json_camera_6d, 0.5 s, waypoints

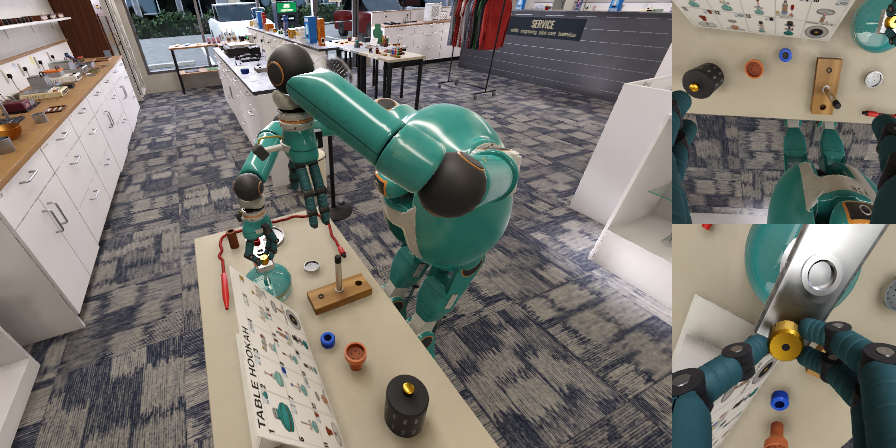R -214 98 951, 3 82 58, 58 -49 66, 20, tips 0 -20 146, 12 18 148, -12 17 147. L -59 -48 634, 5 81 58, -40 -52 75, 126, tips 0 75 145, 12 -74 147, -12 -74 147. Base. Camera 818, -4 -81 -58
{"right": {"position": [-0.214, 0.098, 0.951], "rotation": [-0.815, -0.312, 0.488, 0.578, -0.486, 0.655], "gripper": 0.020, "thumb": [0.000, -0.020, 0.146], "index": [0.012, 0.018, 0.148], "middle": [-0.012, 0.017, 0.147]}, "left": {"position": [-0.059, -0.048, 0.634], "rotation": [-0.915, 0.268, -0.302, -0.402, -0.519, 0.754], "gripper": 0.126, "thumb": [0.000, 0.075, 0.145], "index": [0.012, -0.074, 0.147], "middle": [-0.012, -0.074, 0.147]}, "base": [0.000, 0.000, 0.000]}

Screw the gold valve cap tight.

{"right": {"position": [-0.215, 0.099, 0.951], "rotation": [-0.223, -0.555, 0.802, 0.974, -0.153, 0.166], "gripper": 0.002, "thumb": [0.000, -0.003, 0.139], "index": [0.012, 0.006, 0.142], "middle": [-0.012, 0.005, 0.142]}, "left": {"position": [-0.059, -0.049, 0.634], "rotation": [-0.915, 0.268, -0.303, -0.402, -0.519, 0.754], "gripper": 0.126, "thumb": [0.000, 0.075, 0.145], "index": [0.012, -0.074, 0.147], "middle": [-0.012, -0.074, 0.147]}, "base": [0.000, 0.000, 0.000]}
